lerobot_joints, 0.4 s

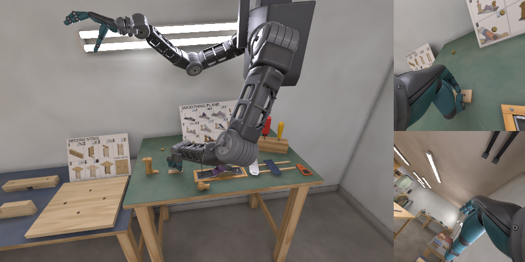R joints 67 -2 -43 78 1 -45 37, 720 126 698, 75 35 -57, 52 24 82, 96, tips 15 -12 123, 21 106 124, 4 106 125, -13 107 122. L joints 20 33 -64 83 39 -30 -1, 430 89 18, -4 -3 -100, -68 73 0, 0, tips 18 -35 106, 19 -54 108, 6 -43 69, -10 -41 61. Torso joints 648. Base. Camera 210 853 680, 11 -87 -47, -99 -10 -5
{"right_j1.pos": 66.6, "right_j2.pos": -2.2, "right_j3.pos": -43.1, "right_j4.pos": 78.5, "right_j5.pos": 1.1, "right_j6.pos": -44.9, "right_j7.pos": 37.3, "right_grip.pos": 100, "right_thumb_x.pos": 15.0, "right_thumb_y.pos": -12.1, "right_thumb_z.pos": 123.1, "right_index_x.pos": 21.1, "right_index_y.pos": 105.7, "right_index_z.pos": 124.2, "right_middle_x.pos": 4.0, "right_middle_y.pos": 106.4, "right_middle_z.pos": 125.3, "right_ring_x.pos": -12.5, "right_ring_y.pos": 106.7, "right_ring_z.pos": 121.6, "left_j1.pos": 20.3, "left_j2.pos": 32.6, "left_j3.pos": -63.6, "left_j4.pos": 82.6, "left_j5.pos": 39.2, "left_j6.pos": -29.8, "left_j7.pos": -1.1, "left_grip.pos": 0, "left_thumb_x.pos": 17.7, "left_thumb_y.pos": -35.4, "left_thumb_z.pos": 106.2, "left_index_x.pos": 18.8, "left_index_y.pos": -53.7, "left_index_z.pos": 108.4, "left_middle_x.pos": 6.4, "left_middle_y.pos": -43.4, "left_middle_z.pos": 68.5, "left_ring_x.pos": -9.8, "left_ring_y.pos": -41.2, "left_ring_z.pos": 61.0, "t1.pos": 647.7, "forward.pos": 0.0, "left.pos": 0.0, "turn_left.pos": 0.0}

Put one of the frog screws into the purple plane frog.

{"right_j1.pos": 66.6, "right_j2.pos": -2.2, "right_j3.pos": -43.1, "right_j4.pos": 78.5, "right_j5.pos": 1.0, "right_j6.pos": -44.9, "right_j7.pos": 37.4, "right_grip.pos": 100, "right_thumb_x.pos": 14.9, "right_thumb_y.pos": -12.0, "right_thumb_z.pos": 123.1, "right_index_x.pos": 21.1, "right_index_y.pos": 105.6, "right_index_z.pos": 124.2, "right_middle_x.pos": 3.9, "right_middle_y.pos": 106.3, "right_middle_z.pos": 125.3, "right_ring_x.pos": -12.6, "right_ring_y.pos": 106.7, "right_ring_z.pos": 121.6, "left_j1.pos": 13.2, "left_j2.pos": 29.5, "left_j3.pos": -57.8, "left_j4.pos": 86.4, "left_j5.pos": 13.5, "left_j6.pos": -34.2, "left_j7.pos": 8.3, "left_grip.pos": 0, "left_thumb_x.pos": 17.8, "left_thumb_y.pos": -38.1, "left_thumb_z.pos": 105.0, "left_index_x.pos": 19.2, "left_index_y.pos": -51.4, "left_index_z.pos": 107.1, "left_middle_x.pos": 6.3, "left_middle_y.pos": -43.4, "left_middle_z.pos": 68.4, "left_ring_x.pos": -9.8, "left_ring_y.pos": -41.3, "left_ring_z.pos": 61.0, "t1.pos": 647.7, "forward.pos": 0.2, "left.pos": 0.1, "turn_left.pos": 0.0}
